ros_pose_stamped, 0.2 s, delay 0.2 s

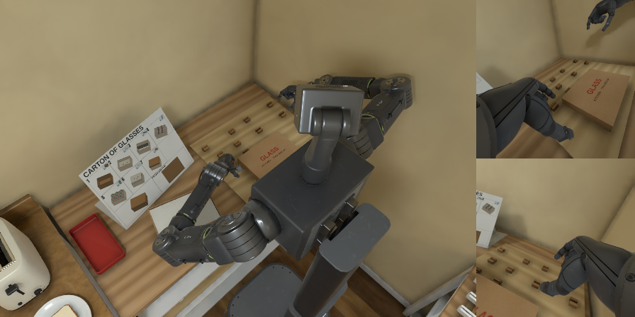R 495 -429 1097, 19 47 -86, 98 0 21, 33, tips 12 8 104, 13 71 105, 5 37 62, -9 34 55, -18 33 50. L 430 -87 1012, -18 -46 -87, -87 49 -8, 44, tips 13 0 105, 12 -78 105, 6 -37 62, -8 -34 56, -18 -33 50. Base. Camera -174 449 2173, 44 -40 -81, -67 -74 0
right_pose: {position: {x: 0.4949, y: -0.4289, z: 1.0968}, orientation: {x: -0.666, y: -0.698, z: -0.244, w: 0.100}}
right_gripper: {position: 0.0327}
right_thumb: {thumb_x: 0.0125, thumb_y: 0.0083, thumb_z: 0.1043}
right_index: {index_x: 0.0126, index_y: 0.0706, index_z: 0.1052}
right_middle: {middle_x: 0.0053, middle_y: 0.0366, middle_z: 0.0622}
right_ring: {ring_x: -0.0087, ring_y: 0.0341, ring_z: 0.0552}
right_little: {little_x: -0.0181, little_y: 0.0330, little_z: 0.0498}
left_pose: {position: {x: 0.4297, y: -0.0869, z: 1.0123}, orientation: {x: 0.478, y: -0.840, z: 0.160, w: 0.200}}
left_gripper: {position: 0.0445}
left_thumb: {thumb_x: 0.0128, thumb_y: -0.0004, thumb_z: 0.1047}
left_index: {index_x: 0.0120, index_y: -0.0784, index_z: 0.1055}
left_middle: {middle_x: 0.0055, middle_y: -0.0365, middle_z: 0.0619}
left_ring: {ring_x: -0.0081, ring_y: -0.0340, ring_z: 0.0557}
left_little: {little_x: -0.0177, little_y: -0.0327, little_z: 0.0504}
base: {forward: 0.0000, left: 0.0000, turn_left: 0.000}

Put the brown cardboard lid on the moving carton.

right_pose: {position: {x: 0.4530, y: -0.4371, z: 0.9977}, orientation: {x: -0.675, y: -0.682, z: -0.225, w: 0.169}}
right_gripper: {position: 0.0328}
right_thumb: {thumb_x: 0.0125, thumb_y: 0.0090, thumb_z: 0.1039}
right_index: {index_x: 0.0126, index_y: 0.0700, index_z: 0.1052}
right_little: {little_x: -0.0179, little_y: 0.0330, little_z: 0.0499}
left_pose: {position: {x: 0.4316, y: -0.1331, z: 0.9655}, orientation: {x: 0.602, y: -0.746, z: 0.192, w: 0.211}}
left_gripper: {position: 0.0444}
left_thumb: {thumb_x: 0.0119, thumb_y: 0.0000, thumb_z: 0.1047}
left_index: {index_x: 0.0121, index_y: -0.0785, index_z: 0.1055}
left_middle: {middle_x: 0.0055, middle_y: -0.0367, middle_z: 0.0617}
left_ring: {ring_x: -0.0081, ring_y: -0.0337, ring_z: 0.0556}
left_little: {little_x: -0.0175, little_y: -0.0327, little_z: 0.0505}
